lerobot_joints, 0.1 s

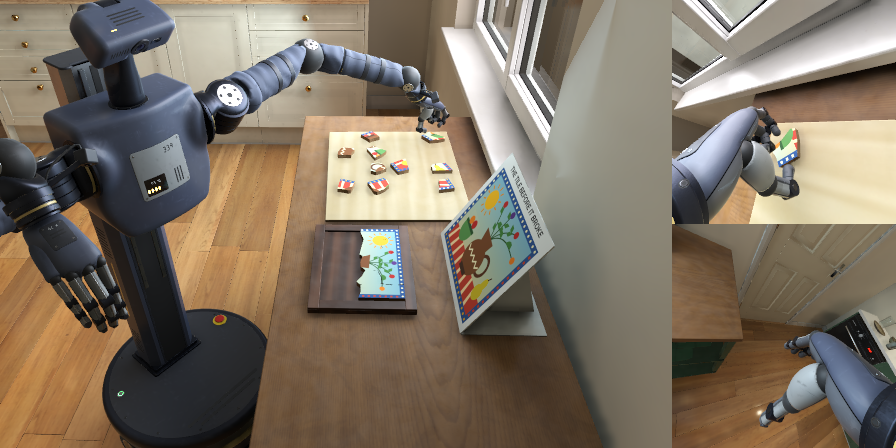R joints 109 78 -68 125 -91 95 -134, 420 -320 313, 0 0 -100, 100 0 0, 96, tips 15 -12 123, 21 106 124, 4 106 125, -13 107 122, -28 104 102. L joints 51 99 -78 56 86 -41 42, 284 876 54, 0 -1 -100, -28 -96 1, 30, tips 16 -16 107, 16 -78 107, 6 -44 74, -10 -41 66, -21 -39 60. Torso joints 593. Base. Camera 1071 -532 891, -51 60 -61, 77 64 -1
{"right_j1.pos": 108.5, "right_j2.pos": 78.0, "right_j3.pos": -68.1, "right_j4.pos": 124.9, "right_j5.pos": -90.9, "right_j6.pos": 95.3, "right_j7.pos": -133.9, "right_grip.pos": 100, "right_thumb_x.pos": 15.0, "right_thumb_y.pos": -12.0, "right_thumb_z.pos": 123.1, "right_index_x.pos": 21.1, "right_index_y.pos": 105.6, "right_index_z.pos": 124.2, "right_middle_x.pos": 4.0, "right_middle_y.pos": 106.3, "right_middle_z.pos": 125.3, "right_ring_x.pos": -12.5, "right_ring_y.pos": 106.7, "right_ring_z.pos": 121.6, "right_little_x.pos": -28.1, "right_little_y.pos": 104.4, "right_little_z.pos": 102.2, "left_j1.pos": 51.0, "left_j2.pos": 99.3, "left_j3.pos": -77.7, "left_j4.pos": 55.8, "left_j5.pos": 85.7, "left_j6.pos": -41.2, "left_j7.pos": 42.3, "left_grip.pos": 31, "left_thumb_x.pos": 15.6, "left_thumb_y.pos": -15.8, "left_thumb_z.pos": 106.9, "left_index_x.pos": 16.0, "left_index_y.pos": -78.3, "left_index_z.pos": 107.1, "left_middle_x.pos": 6.5, "left_middle_y.pos": -43.7, "left_middle_z.pos": 74.2, "left_ring_x.pos": -9.8, "left_ring_y.pos": -40.5, "left_ring_z.pos": 65.9, "left_little_x.pos": -21.1, "left_little_y.pos": -38.9, "left_little_z.pos": 59.7, "t1.pos": 593.1, "forward.pos": 0.0, "left.pos": 0.0, "turn_left.pos": 0.0}

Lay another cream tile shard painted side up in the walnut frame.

{"right_j1.pos": 108.5, "right_j2.pos": 78.0, "right_j3.pos": -68.1, "right_j4.pos": 124.9, "right_j5.pos": -90.9, "right_j6.pos": 95.3, "right_j7.pos": -133.9, "right_grip.pos": 100, "right_thumb_x.pos": 14.9, "right_thumb_y.pos": -12.0, "right_thumb_z.pos": 123.1, "right_index_x.pos": 21.1, "right_index_y.pos": 105.6, "right_index_z.pos": 124.3, "right_middle_x.pos": 3.9, "right_middle_y.pos": 106.3, "right_middle_z.pos": 125.3, "right_ring_x.pos": -12.6, "right_ring_y.pos": 106.7, "right_ring_z.pos": 121.6, "right_little_x.pos": -28.2, "right_little_y.pos": 104.3, "right_little_z.pos": 102.2, "left_j1.pos": 50.1, "left_j2.pos": 94.6, "left_j3.pos": -77.7, "left_j4.pos": 47.6, "left_j5.pos": 84.8, "left_j6.pos": -42.7, "left_j7.pos": 45.3, "left_grip.pos": 32, "left_thumb_x.pos": 15.5, "left_thumb_y.pos": -15.3, "left_thumb_z.pos": 106.6, "left_index_x.pos": 15.5, "left_index_y.pos": -77.7, "left_index_z.pos": 107.1, "left_middle_x.pos": 6.5, "left_middle_y.pos": -43.7, "left_middle_z.pos": 74.3, "left_ring_x.pos": -9.8, "left_ring_y.pos": -40.6, "left_ring_z.pos": 65.9, "left_little_x.pos": -20.8, "left_little_y.pos": -38.8, "left_little_z.pos": 59.8, "t1.pos": 593.1, "forward.pos": 0.0, "left.pos": 0.0, "turn_left.pos": 0.0}
